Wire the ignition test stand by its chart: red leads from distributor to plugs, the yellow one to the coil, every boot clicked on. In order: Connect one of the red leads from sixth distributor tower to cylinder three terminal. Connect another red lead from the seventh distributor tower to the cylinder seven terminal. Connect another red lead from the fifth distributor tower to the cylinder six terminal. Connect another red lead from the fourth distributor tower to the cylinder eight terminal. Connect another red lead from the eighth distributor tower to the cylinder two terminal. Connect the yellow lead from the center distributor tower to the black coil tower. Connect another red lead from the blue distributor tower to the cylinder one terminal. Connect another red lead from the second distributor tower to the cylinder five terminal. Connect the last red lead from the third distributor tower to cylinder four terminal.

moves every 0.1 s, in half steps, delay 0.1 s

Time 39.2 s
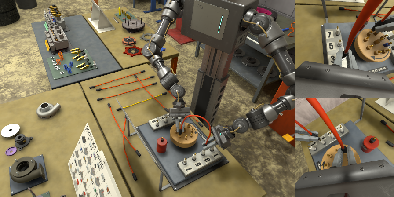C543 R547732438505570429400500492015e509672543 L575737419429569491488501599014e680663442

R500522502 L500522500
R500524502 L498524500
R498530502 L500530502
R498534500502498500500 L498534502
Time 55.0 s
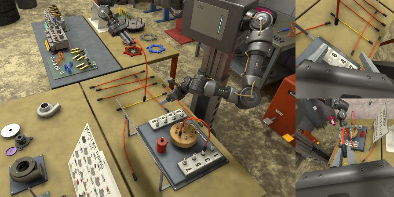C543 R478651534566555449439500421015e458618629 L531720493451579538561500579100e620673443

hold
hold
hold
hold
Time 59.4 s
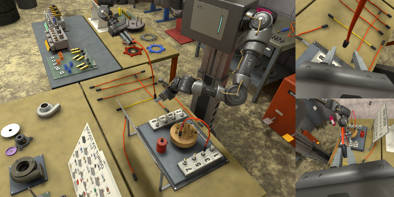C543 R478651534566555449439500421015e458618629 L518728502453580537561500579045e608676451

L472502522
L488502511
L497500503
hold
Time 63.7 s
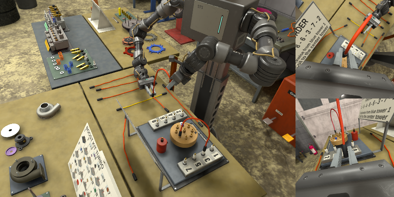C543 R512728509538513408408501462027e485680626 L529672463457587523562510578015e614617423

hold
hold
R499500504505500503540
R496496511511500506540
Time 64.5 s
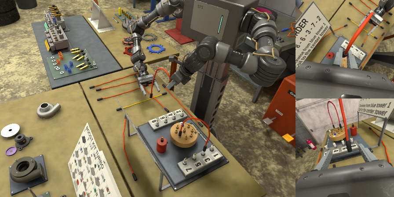C543 R510726513536530412407501462091e480673629 L529673463457587523562510578015e614618423

R479480554557498524500
R479480552554498523500
R479482545545500521500
R484486532534500515500
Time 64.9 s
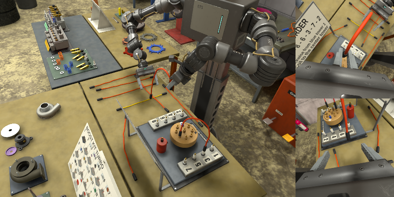C543 R506722524529566430407501462100e470658630 L529672463457587523562510578015e614618423

R492494520520500508500
R498498509511498502500
hold
hold
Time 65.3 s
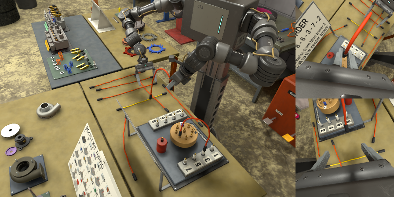C543 R504720529524578442407500462100e467653627 L529673463457587523562510578015e614618423

R502500500500500500500
hold
hold
hold
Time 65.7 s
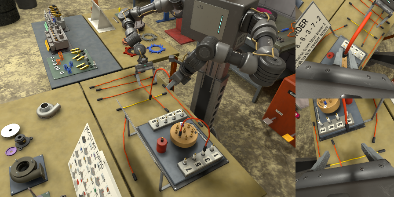C543 R504720529524578443408500462100e466653626 L529673463457587523562510578015e614617423

hold
hold
hold
hold
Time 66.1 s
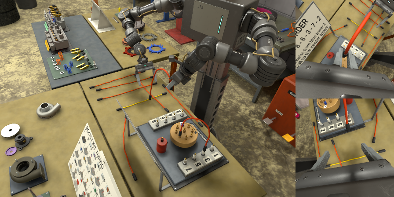C543 R504720529524578443408500462100e466653626 L529672463457587523562510578015e614618423

hold
hold
hold
hold
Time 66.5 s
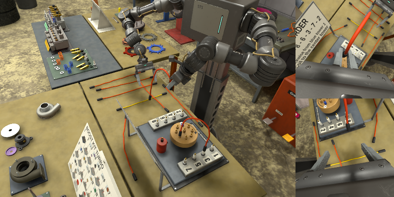C543 R504720529524578443408500462100e466653626 L529672463457587523562510578015e614618423

hold
hold
hold
hold
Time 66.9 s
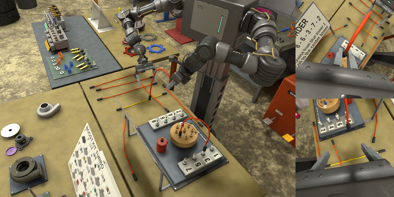C543 R504720529524578443408500462100e466653626 L529673463457587523562510578015e614618423

hold
hold
R499508486500500502460
R497516468500500502460
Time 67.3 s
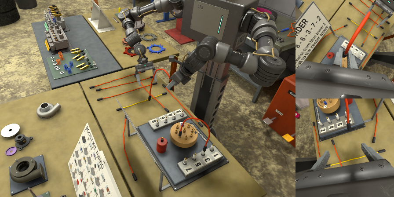C543 R504720528524578443408500462100e466653626 L529672463457587523562510578015e614618423

R496528446503500503460
R495538429505500505460
R500536424505500503463e504526415
R505528427503500503500
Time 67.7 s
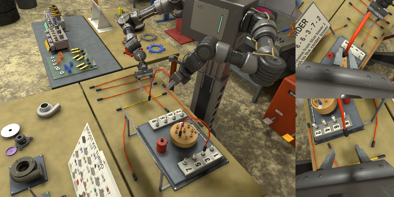C543 R503727515522580445408499462058e467659611 L529673463457587523562510578015e614618423

R513516438
R519508447
R516502462
R510500473
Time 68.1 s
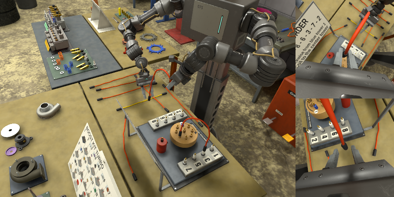C543 R506730505521581445408498462040e469662601 L529672463457587523562510578015e614618423

R505500487
R503500495
hold
R502500502500500500460
hold
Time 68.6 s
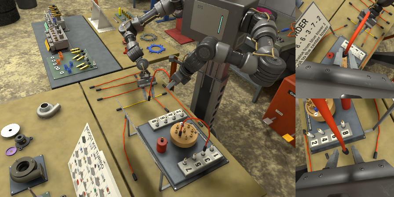C543 R507730502521581445408498462040e470663597 L529673463457587523562510578015e614618423

R500500500
hold
hold
hold
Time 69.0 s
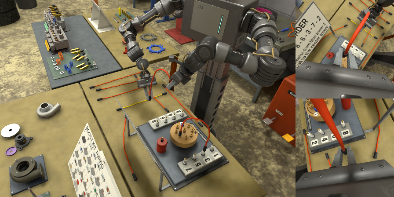C543 R507730502521581445408498462015e470663597 L529673463457587523562510578015e614618423

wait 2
R505498493 L504502489
R511496483498502500500 L507508476502498502500
R521494467498506498500 L512518452505496503500
R531494454498508498500 L518526433505494505500
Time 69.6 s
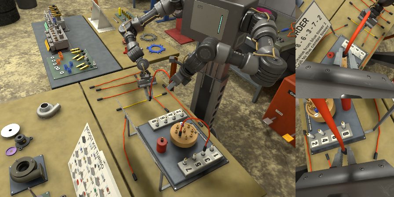C543 R508730500521581444407498463015e471664595 L530674460456587524561510579015e618619422

R535492445498508498500 L521530420505492505500
R535492445496508501500 L521532418505492505500
R535492445496510501500e519510449 L521534418505492505500
R537492445496510499500 L519534418505492505500
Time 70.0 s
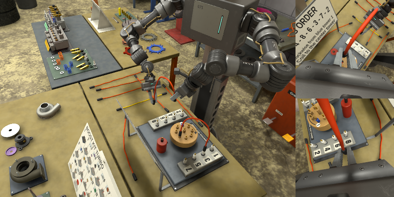C543 R514728490518579442405498467015e474667587 L533679446453585524557509581015e626623421

R535492445496508499500 L519536418505492505500
R536494447496508499500 L519534420505492505500
R534494448498508498500 L520536424505494505500
R534494448498508498500 L519538426505494505500
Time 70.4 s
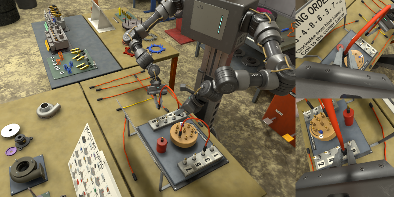C543 R521727479515578439404498473015e479669577 L537686429449582525553507585015e633627420

R534494448496508499500 L519546428505492505500
R537494445496508499500 L519550428505492505500
R535494445496508499500e534506452 L521556436505492505500
R536496447496508499500e534502452 L519562445505492505500
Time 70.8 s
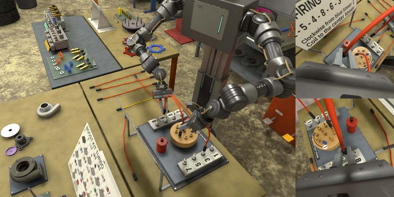C543 R528726468513576437402499479015e485671567 L541695414445579526549506587015e635631421

R535496445496510499500 L520574459505492505500
R537494445496510499500 L520582471505494505500
R536494447496508499500 L522588487505494505500
R534496450496506499500 L520586498505494503500
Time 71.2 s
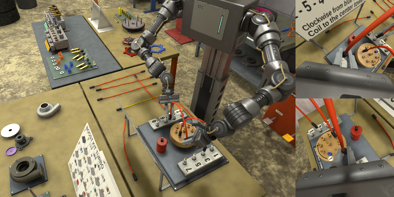C543 R536725455509574434401499486015e495672555 L545712404440576527544503590015e634641423

R529496455496506499500 L518580506503494503500
R526496461496506499500 L514570509503494503500
R518498471498506498500 L512552510
R513498483 L508532507
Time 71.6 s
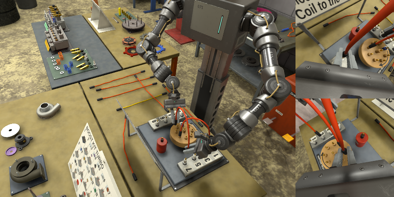C543 R542724447507573432401500489015e501673550 L549726405438574526541502591015e635648426

L503514503
hold
R498500500
R500500500
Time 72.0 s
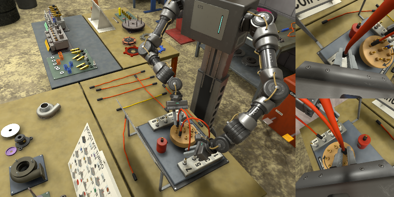C543 R543724445506572431400500491015e503673548 L549730406437573526540502591015e635650427

hold
hold
hold
hold
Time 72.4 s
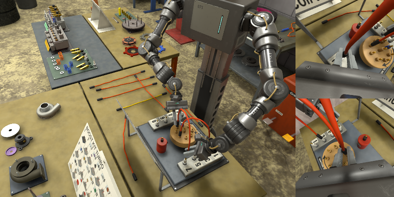C543 R543724445506572431400500491015e503673548 L549730406437573526540502591015e635650427

R500508502502500500500 L500508500
R500518502504500501500e505496493 L500516500
R500526500506500501500 L500524500
R500524500 L500524498
